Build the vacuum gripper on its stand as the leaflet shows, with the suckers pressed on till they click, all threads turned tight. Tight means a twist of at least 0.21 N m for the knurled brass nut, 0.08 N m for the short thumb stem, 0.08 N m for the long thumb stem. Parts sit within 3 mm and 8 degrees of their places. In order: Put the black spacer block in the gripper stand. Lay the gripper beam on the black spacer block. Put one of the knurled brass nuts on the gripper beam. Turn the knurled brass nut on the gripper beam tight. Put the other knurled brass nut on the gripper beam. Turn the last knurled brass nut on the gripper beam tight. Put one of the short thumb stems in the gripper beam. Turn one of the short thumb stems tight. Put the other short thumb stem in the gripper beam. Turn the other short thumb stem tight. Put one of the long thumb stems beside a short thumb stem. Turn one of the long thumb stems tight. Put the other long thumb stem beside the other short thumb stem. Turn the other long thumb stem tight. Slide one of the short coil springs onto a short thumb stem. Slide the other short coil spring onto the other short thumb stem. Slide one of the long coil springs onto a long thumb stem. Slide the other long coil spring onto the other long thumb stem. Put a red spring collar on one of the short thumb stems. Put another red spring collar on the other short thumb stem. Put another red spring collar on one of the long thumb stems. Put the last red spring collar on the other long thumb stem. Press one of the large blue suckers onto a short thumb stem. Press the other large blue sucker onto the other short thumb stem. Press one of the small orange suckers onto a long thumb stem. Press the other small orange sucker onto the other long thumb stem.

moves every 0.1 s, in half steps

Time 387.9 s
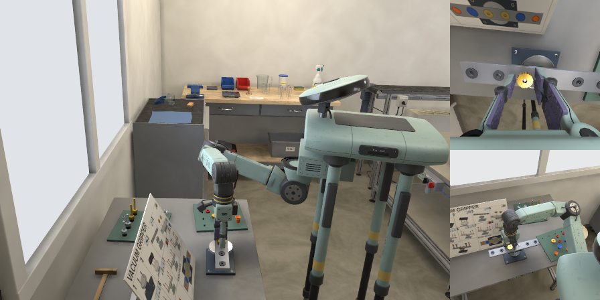C521 R502685523500600500487500599036e490643611

R500500500500390500500e501496502
R500500500500390500500e500500500
R500500500500392500500e502494503
R500500500500390500500e500500500
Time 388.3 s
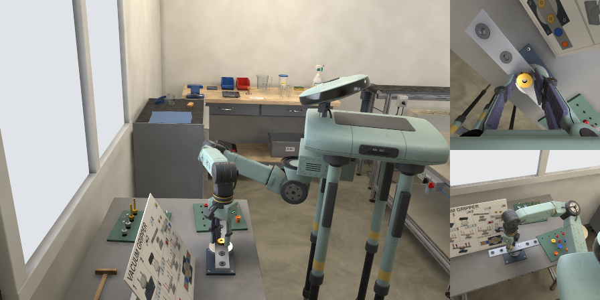C521 R502685523500600500420500561036e490643611

R500500500500392500500e497508500
R500500500498388501500e500502500
R500500500500388500500e500500500
R500500500500388500500e502494503
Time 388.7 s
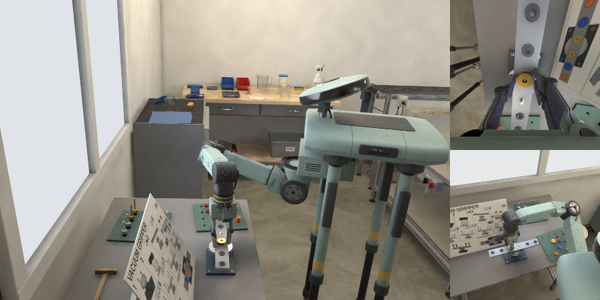C521 R502685523500600500403500476036e490643611

R500500500500392500500
R500500500500388500500e500500500
R500500500500388500500e499504498
R500500500500392500500e502492503
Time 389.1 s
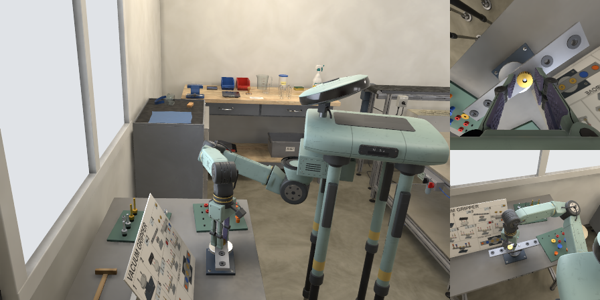C521 R502685523500600500449500414036e489644611

R500500500500390500500e499502498
R500500500500390500500e503492500
R500500500500390500500e499502498
R498500501500390500500e500500500
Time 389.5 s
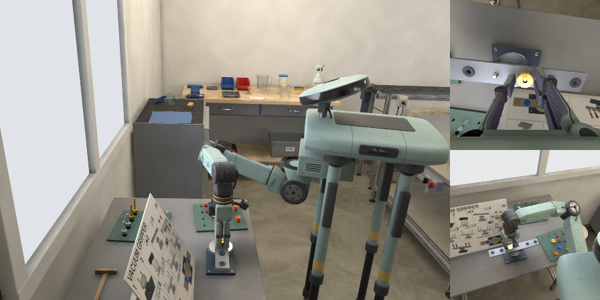C521 R502685523501600500525500403036e490643611

R500500500500388500500e499504498
R500500500500390500500e502496499
R500500500500400500464e502494499
R500500500500440500500
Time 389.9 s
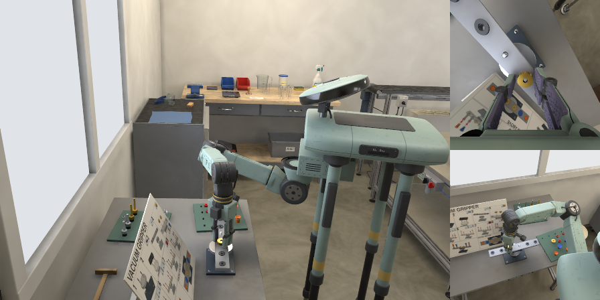C521 R502685523501600500581500441036e490643611

R500500500500492500500
R500500500498548501500
R500500500498588501500
R500500500500606500500
